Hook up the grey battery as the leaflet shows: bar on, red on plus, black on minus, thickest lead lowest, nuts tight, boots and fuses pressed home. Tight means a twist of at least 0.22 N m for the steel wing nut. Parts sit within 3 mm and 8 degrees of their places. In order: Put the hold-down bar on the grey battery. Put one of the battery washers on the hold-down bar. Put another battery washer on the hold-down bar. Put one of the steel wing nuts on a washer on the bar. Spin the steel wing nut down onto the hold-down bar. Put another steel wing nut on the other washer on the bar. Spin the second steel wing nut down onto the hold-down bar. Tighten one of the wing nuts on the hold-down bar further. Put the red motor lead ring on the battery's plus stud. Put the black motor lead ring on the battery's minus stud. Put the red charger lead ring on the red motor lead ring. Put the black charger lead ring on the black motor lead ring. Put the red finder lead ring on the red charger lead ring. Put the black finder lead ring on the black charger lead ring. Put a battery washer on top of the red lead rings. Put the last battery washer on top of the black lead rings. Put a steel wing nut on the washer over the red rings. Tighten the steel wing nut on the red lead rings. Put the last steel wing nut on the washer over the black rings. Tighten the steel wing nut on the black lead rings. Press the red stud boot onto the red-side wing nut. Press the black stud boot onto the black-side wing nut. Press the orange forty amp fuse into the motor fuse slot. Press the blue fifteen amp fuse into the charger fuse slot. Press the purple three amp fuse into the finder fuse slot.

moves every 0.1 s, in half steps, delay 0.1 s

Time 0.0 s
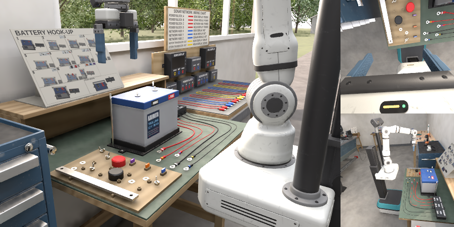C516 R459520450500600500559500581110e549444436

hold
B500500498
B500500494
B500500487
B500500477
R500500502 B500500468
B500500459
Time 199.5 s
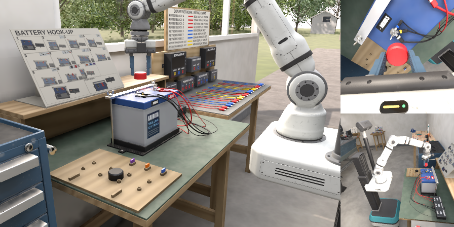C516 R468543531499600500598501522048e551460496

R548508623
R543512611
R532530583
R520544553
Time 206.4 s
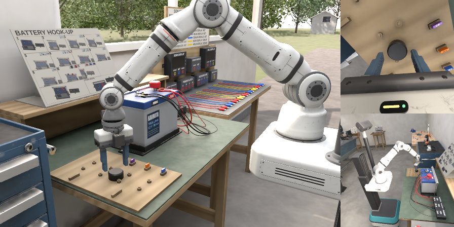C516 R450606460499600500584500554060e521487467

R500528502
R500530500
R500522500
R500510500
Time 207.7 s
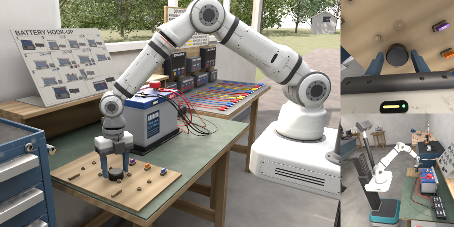C516 R450612460499600500584500554051e518490467

hold
hold
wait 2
R500478500
R502454504
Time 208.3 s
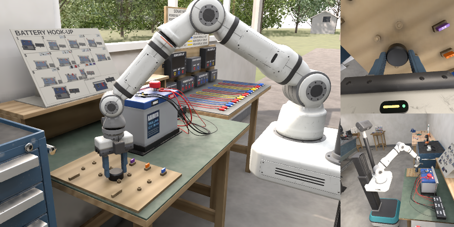C516 R450611460500600500584500554048e519489467

R505422522
R509404546
R510396570
R513400586
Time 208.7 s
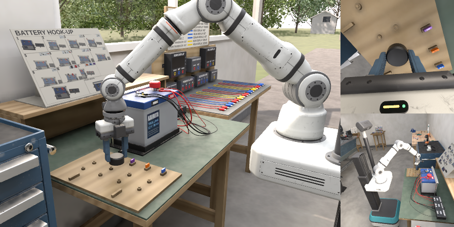C516 R451594467499600500584501554048e527478472

R515404592
R515404594
R515404594
R515406594
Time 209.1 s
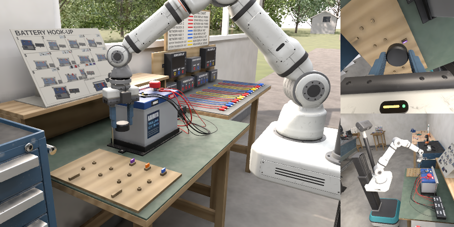C516 R455573487499600500584501554048e537468482

R515410598
R515414602
R517424609
R519436613
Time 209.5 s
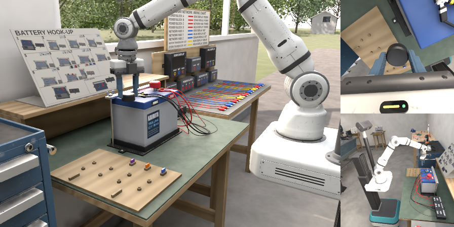C516 R458554508499600500584501554048e544463490

R519458611
R515482600
R512514574
R507536546
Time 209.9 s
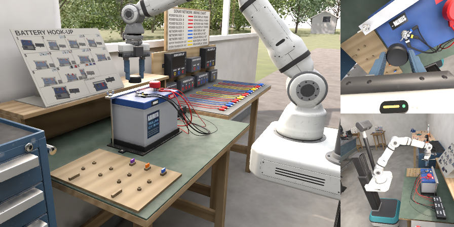C516 R462546529499600500584501554048e546464497

R503536522
R502528508
R502514500
hold
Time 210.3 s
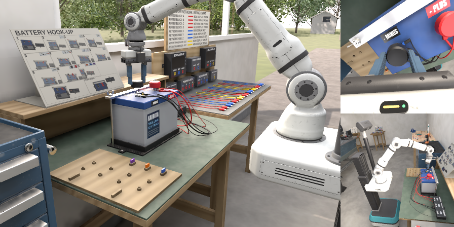C516 R463554535500600500584500554048e544466501

hold
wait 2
R500502500
R500504500
R500508500
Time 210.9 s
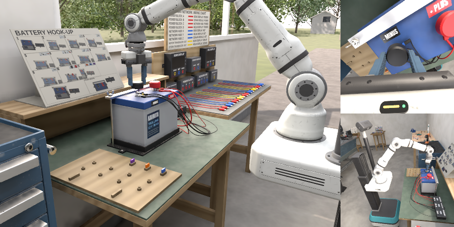C516 R463554535499600500584500554048e544466501

R500510500
R500510500
R500510500
R500512500
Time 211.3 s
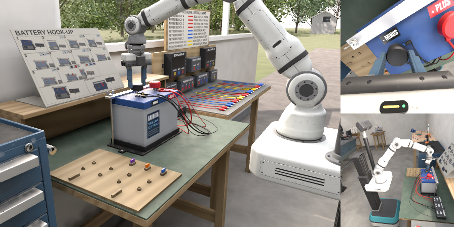C516 R462556535499600500584500554048e543467501

R500512500
R500512500
R502510500
R502514500
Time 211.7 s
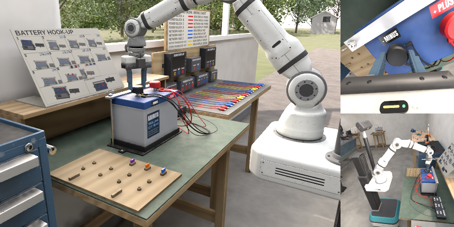C516 R462558535499600500584500554048e543467501

R502518500
R502524500
R502528500
hold
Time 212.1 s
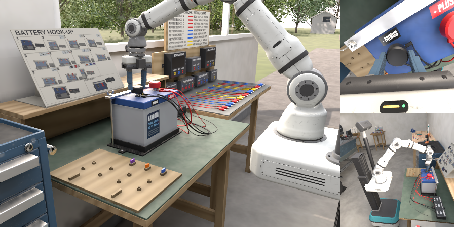C516 R462558535499600501584501554048e543467501

hold
R500512500
R502498500
R502496500
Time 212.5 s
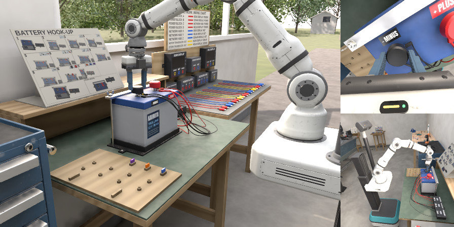C516 R462558535499600501584501554048e543467501

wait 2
R502498500
R502500500500500500512
hold
R502500500500500498500
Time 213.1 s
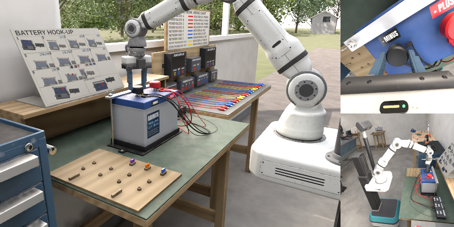C516 R462558535499600500584501554048e543467501

hold
hold
hold
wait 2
R500482498
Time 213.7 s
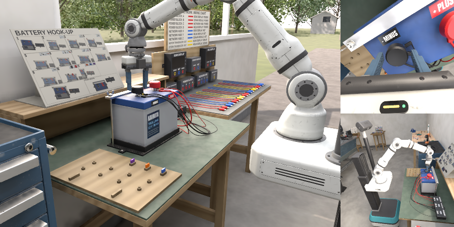C516 R463558535499600500584500554060e543467501

R500464494500498500500
R505458482500490500500
R507464464500476500460
R514480430500454500460
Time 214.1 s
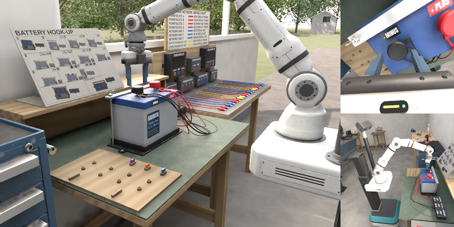C516 R463552533499600500581500559060e546464498

R521498399500434500460
R524518383500420500463
R526536381500412500500
R523556387500408500500
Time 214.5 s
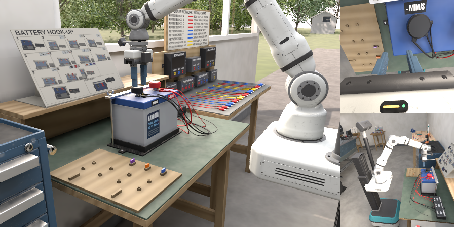C516 R467552514499600500549500587036e550459491

R521570395500408500500
R521586409498410500500
R518598421498412500500
R514606430500414500500
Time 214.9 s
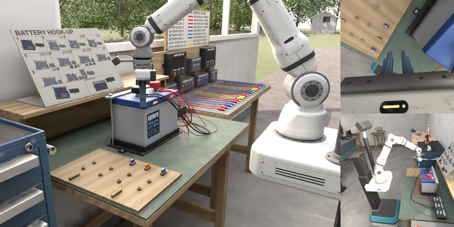C516 R471567492499600500483500598017e550458482

R512610438500418500500
R512606446500426500500
R511596456500436500500
R507580470500456500500
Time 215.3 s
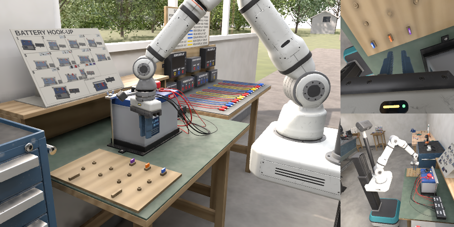C516 R474593477500600500425500566017e537468476

R505566482500476500500
R502546492
R500528498
R500512500
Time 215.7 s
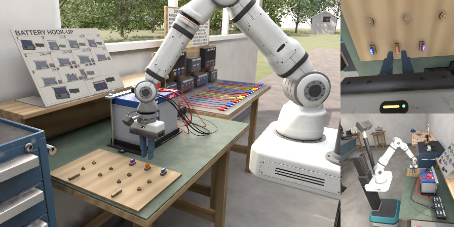C516 R475605473500600500415500553017e531473474

hold
hold
R500498500
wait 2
R500514500
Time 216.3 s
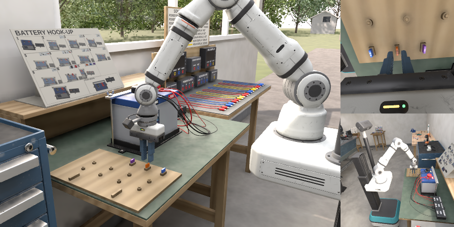C516 R475606473500600500416500554017e531473474

R498528500
R498528500
R500518500
hold
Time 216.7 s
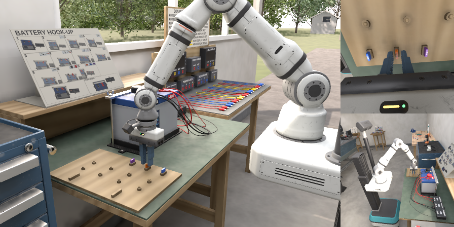C516 R475611473500600500416500554017e528477474

R500502500
hold
hold
R500500500500502500483
hold
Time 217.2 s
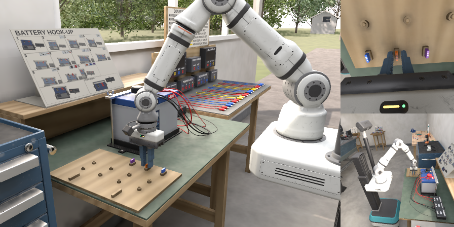C516 R475612473500600500416500554017e528477474

hold
hold
hold
hold
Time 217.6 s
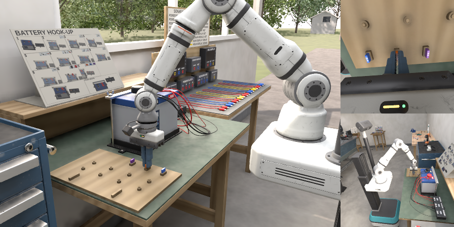C516 R475612473500600500416500554004e528477474

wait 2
R500478500
R500452504
R501418518
R505394536
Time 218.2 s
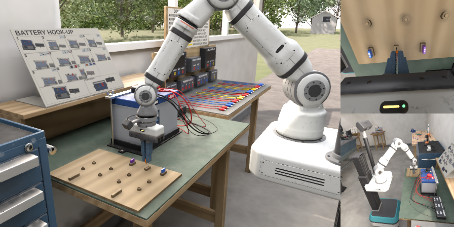C516 R475602475499600500416499554004e533471475

R505380548
R504378554500498500500
R504378558
R506380564
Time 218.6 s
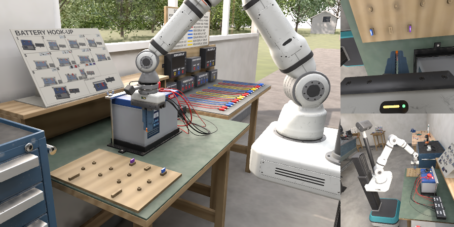C516 R476576486499600500416499554004e549459480

R506388572
R507400584
R509414600
R509430614
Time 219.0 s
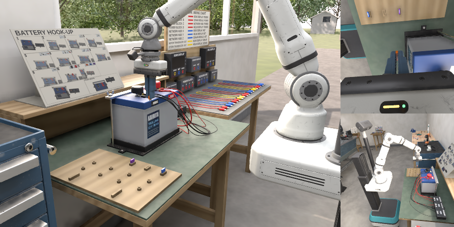C516 R478556501499600500416499554004e557454484

R508452624
R510472630
R512488632
R512496634
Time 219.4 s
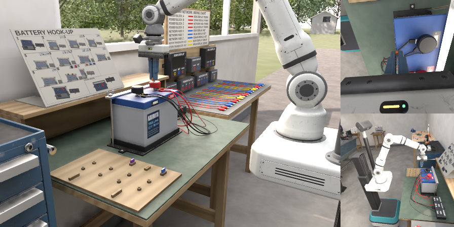C516 R480546532499600499416500554004e559455496

R510502634
R510502636
R512500636
R512500636
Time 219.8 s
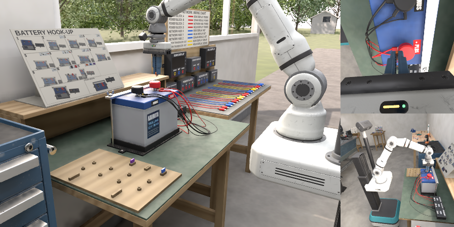C516 R482546558499600499416500554004e556460506

R510504634
R510510634
R510528628
R510550620
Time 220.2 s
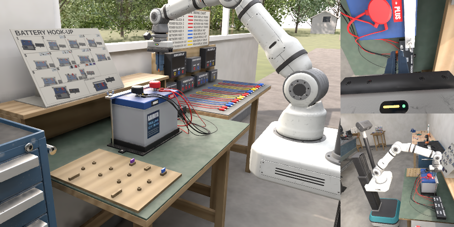C516 R485547587499600499416500554004e552470522

R507580598
R504606574
R503624544
R501630520
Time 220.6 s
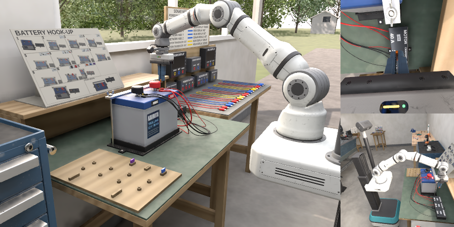C516 R487569607500600499416500554004e547490539

R500622504
R498608498
R498590498
R500572498500498500500
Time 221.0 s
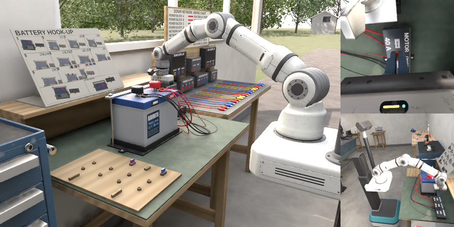C516 R487593608500600500416500554004e543499543

R500550498
R500530500
R500514500
hold
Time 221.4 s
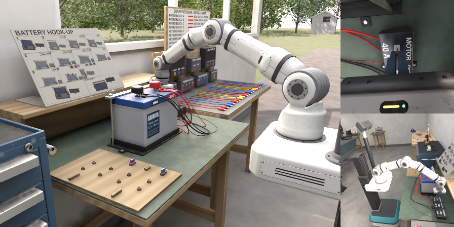C516 R486601608500600500415500553004e542503545

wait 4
R500500500
R500502500
R500506500
R500508500
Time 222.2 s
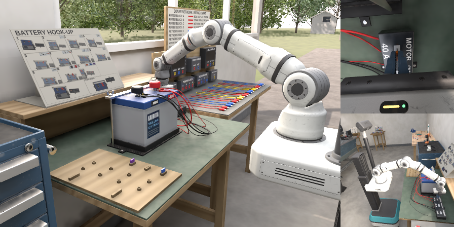C516 R486601608500600500415500553004e542503545

R500510500
R500510500
R500510500
R500512500
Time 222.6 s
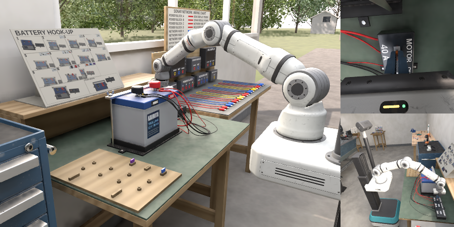C516 R486603608500600500415500553004e542505545

R500514500
R500518500
R500522500
R500524500
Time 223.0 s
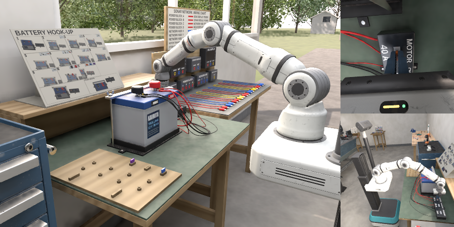C516 R486604608499600500415500553004e542505545

hold
hold
R500514500
R500514500500500500500
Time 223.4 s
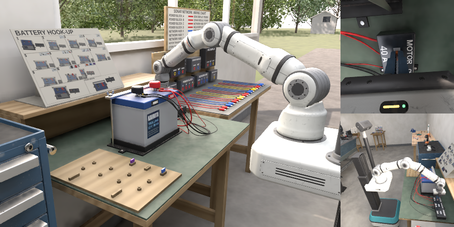C516 R486605608499600500415499553004e541506546

R500512500
R500506500
R500500500
R500498500
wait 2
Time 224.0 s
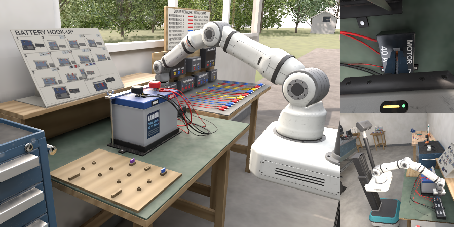C516 R486605608500600500415500553004e541505545

hold
hold
R500496500
hold
hold
R500498500
R500498500500500500512
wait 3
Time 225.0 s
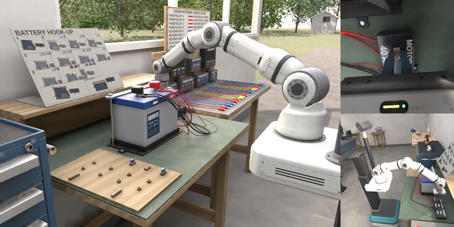C516 R486604608500600500415500553016e541505545

hold
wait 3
R502502498
hold
hold
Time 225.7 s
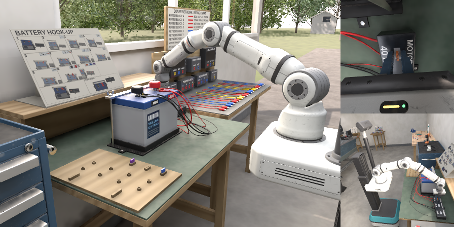C516 R487605608500600500415500553016e541505545

hold
R500480500
R500454502
R504416504
R506386506
